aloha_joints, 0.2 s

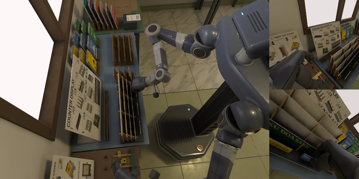R joints 37 78 -104 121 26 -94 94, 449 -127 836, 14 -12 -98, 98 -15 16, 0, tips 15 40 124, 17 53 125, 7 44 69, -10 40 62, -20 38 56. L joints 59 68 -42 73 94 -92 -4, 531 308 1002, -13 -55 -83, -93 34 -9, 57, tips 15 -11 124, 24 -82 125, 6 -83 125, -10 -40 66, -22 -39 60. Torso joints 485. Base. Camera 499 375 1750, -4 -49 -87, -99 10 -1
[1.028, 1.192, -0.741, 1.277, 1.633, -1.598, -0.064, 0.59, 0.015, -0.011, 0.124, 0.024, -0.082, 0.125, 0.006, -0.083, 0.125, -0.010, -0.040, 0.066, -0.022, -0.039, 0.060, 0.639, 1.358, -1.819, 2.110, 0.462, -1.644, 1.649, 0.00, 0.015, 0.040, 0.124, 0.017, 0.053, 0.125, 0.007, 0.044, 0.069, -0.010, 0.040, 0.062, -0.020, 0.038, 0.056, 0.485, 0.000, 0.000, 0.000]

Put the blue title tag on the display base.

[1.028, 1.193, -0.740, 1.276, 1.633, -1.598, -0.063, 0.59, 0.015, -0.011, 0.124, 0.024, -0.082, 0.125, 0.006, -0.083, 0.125, -0.010, -0.040, 0.066, -0.021, -0.039, 0.060, 0.628, 1.361, -1.834, 2.106, 0.458, -1.640, 1.666, 0.00, 0.016, 0.049, 0.121, 0.018, 0.043, 0.121, 0.007, 0.044, 0.070, -0.010, 0.040, 0.062, -0.019, 0.038, 0.056, 0.484, 0.000, 0.000, 0.000]
